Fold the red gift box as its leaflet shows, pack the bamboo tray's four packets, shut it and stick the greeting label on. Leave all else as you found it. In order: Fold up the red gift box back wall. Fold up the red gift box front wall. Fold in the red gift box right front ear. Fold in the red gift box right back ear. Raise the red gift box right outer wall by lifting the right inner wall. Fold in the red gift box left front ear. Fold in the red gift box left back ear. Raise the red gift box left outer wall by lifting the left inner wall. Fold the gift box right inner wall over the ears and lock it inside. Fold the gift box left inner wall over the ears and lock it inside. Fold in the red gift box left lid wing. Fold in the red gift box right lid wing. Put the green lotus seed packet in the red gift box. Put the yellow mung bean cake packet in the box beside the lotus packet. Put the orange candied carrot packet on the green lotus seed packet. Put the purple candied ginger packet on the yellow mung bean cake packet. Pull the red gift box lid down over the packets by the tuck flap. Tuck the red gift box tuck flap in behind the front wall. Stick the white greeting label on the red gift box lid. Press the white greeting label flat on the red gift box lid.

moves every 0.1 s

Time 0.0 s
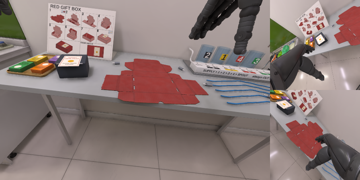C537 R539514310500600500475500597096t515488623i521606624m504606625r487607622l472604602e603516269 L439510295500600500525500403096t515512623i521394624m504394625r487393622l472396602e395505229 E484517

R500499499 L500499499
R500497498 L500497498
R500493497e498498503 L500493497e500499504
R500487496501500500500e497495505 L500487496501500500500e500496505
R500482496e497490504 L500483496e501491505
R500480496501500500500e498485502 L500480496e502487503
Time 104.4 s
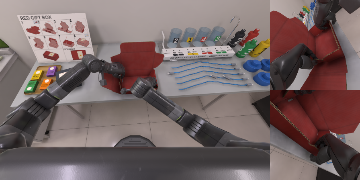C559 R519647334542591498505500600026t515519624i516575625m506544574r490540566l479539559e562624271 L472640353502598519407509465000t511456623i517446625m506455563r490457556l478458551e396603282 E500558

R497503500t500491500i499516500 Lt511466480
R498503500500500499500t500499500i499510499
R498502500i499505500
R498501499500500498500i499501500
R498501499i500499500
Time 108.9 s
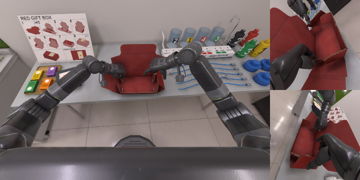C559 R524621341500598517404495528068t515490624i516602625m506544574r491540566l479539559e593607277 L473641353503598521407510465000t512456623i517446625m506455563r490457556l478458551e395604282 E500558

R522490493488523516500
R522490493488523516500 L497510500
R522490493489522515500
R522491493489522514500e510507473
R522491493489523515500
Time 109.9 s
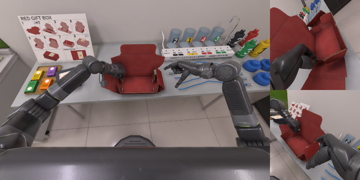C559 R543614334449586503460473588067t515491624i515602625m506544574r491540566l479539559e602615247 L473641353503598521407510465000t511456623i517446625m506455563r490457556l478458551e395604282 E500558

R518509498500518523500
R517509498500517523500
R517510499500517524500e470521461 Lt510466481
R516511499500518523500e465520464
R515511498500517522500
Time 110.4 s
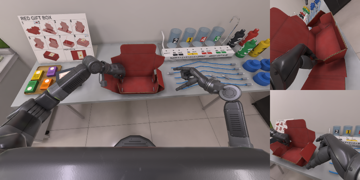C559 R551617333423560523501465594067t515491624i515602625m506544574r491540566l479539559e589624227 L473641353503598521407510465000t511456623i517446625m506455563r490457556l478458551e395604282 E500558

R510507499500511514500
R504503501500505506500
hold
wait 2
Lt511466481
hold
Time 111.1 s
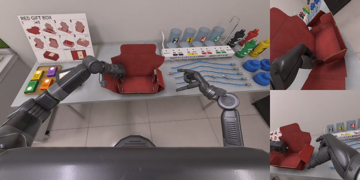C559 R554619333419550531515466593067t515491624i515602625m506544574r491540566l479539559e584627222 L473641353503598521407510465000t511456623i517446625m506455563r490457556l478458551e395604282 E500558

R499500503
hold
hold
hold
R488516501504497506500
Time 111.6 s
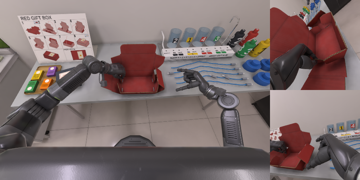C559 R553619333419549531515465593067t515491624i515602625m506544574r491540566l479539559e584627222 L473641353503598521407510465000t511456623i517446625m506455563r490457556l478458551e395604282 E500558

R478533501508495511500
R474547501507496510500
R478546502
R478538502501500500500
R475526501e490502497 L497510500
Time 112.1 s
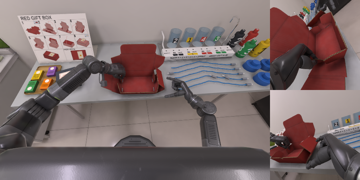C559 R542638333413538531515459590067t515491624i515602625m506544574r491540566l479539559e569632221 L473641353503598521407510465000t511456623i517446625m506455563r490457556l478458551e395604282 E500558

R471513500e495500495
R469505500e501499495
R472501501e503499497
R477501501e504499498
R486502501i498498501e501500499 Lt512466480i507534479
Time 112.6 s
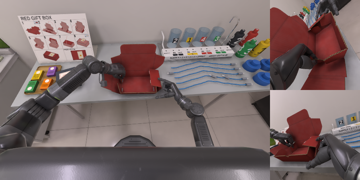C559 R530640333413538532515458590069t515491624i518605624m506544574r491540566l479539559e568631220 L473641354503598521407510465000t511456623i517446625m506455563r490457556l478458551e395604282 E500558

hold
Ri497495501
R499503502i496495501
Ri496495501
Ri495495501
R498503502t500506500i497494501
R498503503t500512501i498489501
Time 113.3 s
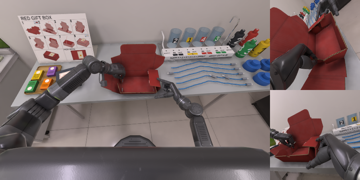C559 R529639333413538532515458589066t515492624i517603625m506544574r491540566l479539559e568631220 L473641354503598521407510465000t511456623i517446625m506455563r490457556l478458551e395604282 E500558

R498503504t500512500i498488501
R498503504t500511500i498488500
R498503504t500508499i498485500
R498503504i497485501
R498501504t500504500i498491502
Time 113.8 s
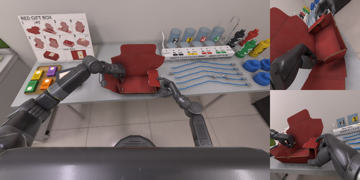C559 R528638334413538532515458589050t515506624i518598624m506544574r491540566l479539559e568632221 L473641354503598521407510465000t511456623i517446625m506455563r490457556l478458551e396604282 E500558

R498499504t500509500i498488502m500500498r499500498l500501498
R498497505t501514500i498484502m500500497r500500497l501500497
R498496505m500500497
R499494505t501511499i499487500m500500497r500500497l501500498
R499493505t501509499i499490499m500500497r500500497l500500498
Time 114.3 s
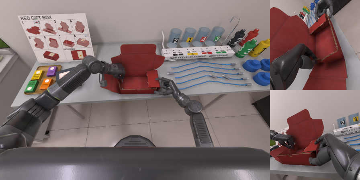C559 R528637336413538531514459590036t514514624i516585626m506544571r491540563l479539556e570632223 L473641353503598521407510465000t511456623i517446625m506455563r490457556l478458551e396604282 E500558

R499493505t502510499i500492499m500500497l500500498
R498493504t502511499i500492499m500500497r500500497l500500498
R498495503t502508500i500495500m500500497l500501498
Rt501506500m500500497r500501498
Rt501503500i499500500m500500499l500501499
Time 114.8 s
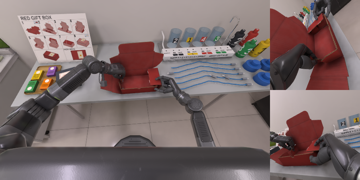C559 R527634336413538531514459590026t514520624i516577626m506544566r490540559l479540553e571631224 L473641354503598521407510465000t511456623i517446625m506455563r490457556l478458551e395604282 E500558

Rt501502500i499501500m500500501r499501500l500500501
Ri499502500m500500503r499501502l500500502
Rt501501500i500502500m500500504r500500503l500500503
R499500502i500502500r500500503 Lt513466480
R495500503497502495500t501500500i500502500m500500503l501499502
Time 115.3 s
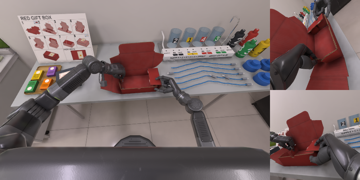C559 R527634336413538531514459590027t514519624i515579626m506544569r490541562l478540556e571631224 L473641354503598521407510465000t511456623i517446625m506455563r490457556l478458551e395604282 E500558

R488500504494505488500m500500503r500500502l501499502e502499501
R483500504492507484500
R483500504489507482500m500500502e479506505
R484500504487507482500r500500501l500500501e478506512
R484499505485507482500e483505520
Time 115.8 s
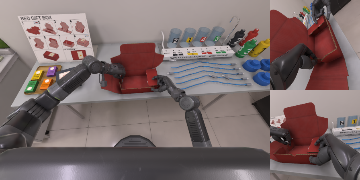C559 R522635337428562531514469594030t514517624i515580626m506544572r490541564l479539558e566633226 L473641354503598521407510465000t512455623i516446626m506455563r490457556l478458551e395604282 E500558

R484501505483506482500m500500501e490503530
R486502506480505482500e498501542
R490505506480504483500e509496548
R495507505481502485500e512493548
R498507504486501489500e508493534
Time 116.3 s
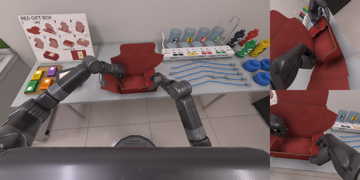C559 R518637338451586513516494599031t513516624i515580626m506544573r490541564l479539558e567632244 L473641354503598521407510465000t512455623i516446625m506455563r490457556l478458551e396604282 E500558

R499506503r500500501
hold
R500505501498500500500
Rr500500501
hold
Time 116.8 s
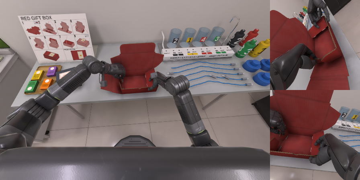C559 R518637339455589508516499599031t514516624i515580626m506544573r490540564l479539558e568631248 L473641354503598521407510465000t512455623i516446626m506455563r490457556l478458551e396604282 E500558

R499505502498499498500t501503500
R498507504495498493500t501501500i500501500m500500501l500500501
R498509506493496487500t501498500r500500501
R499510507493495483500t501497500m500500501r500500502
R501510506494494481500
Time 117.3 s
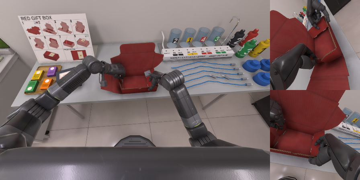C559 R518639340472596501512503599035t515512624i516580626m506544574r490540565l478539559e567630256 L473641354503598521407510465000t512455623i516446625m506455563r490457556l478458551e396604282 E500558

R502510504495494480500t500499500i499501500
R503509504496494481500
R503509503498494481500i499502500r499501502
R504509503500493482500
R505508502501493482500t499502500
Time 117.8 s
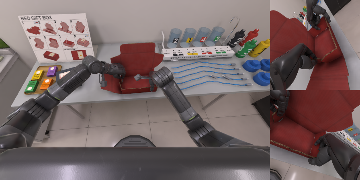C559 R521642341503600498503502600037t515511624i515580626m506544574r490540566l478539559e567626265 L473641354503598521407510465000t512455623i516446625m506455563r490457556l478458551e396604282 E500558

R506508502501494482500
R506507503501495482500i499503500
R506507502501495482500t499503500
R506506502501494483500
R507505501500495486500t500503500
